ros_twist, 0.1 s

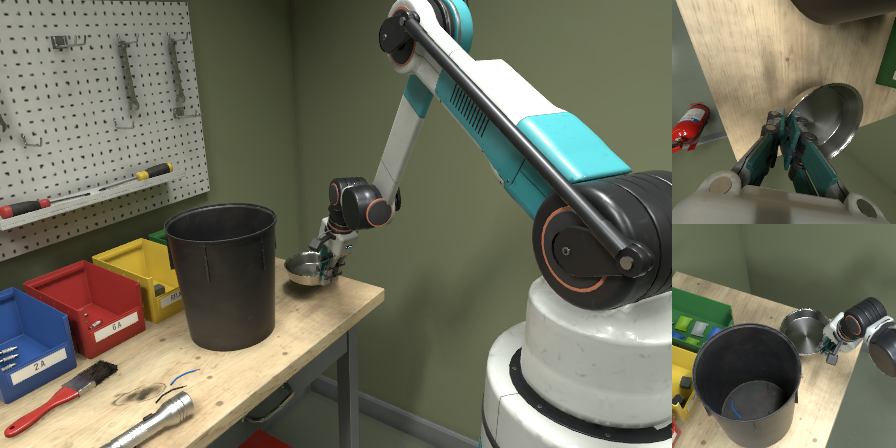R 226 -740 77, 16 -33 -93, 42 -83 37, 7. Camera 392 427 658, -15 -92 -35, -98 17 -3

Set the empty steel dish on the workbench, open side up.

twist: {linear: {x: -0.002, y: 0.001, z: -0.112}, angular: {x: 0.00, y: 0.00, z: 0.00}}
gripper: {position: 0.000}
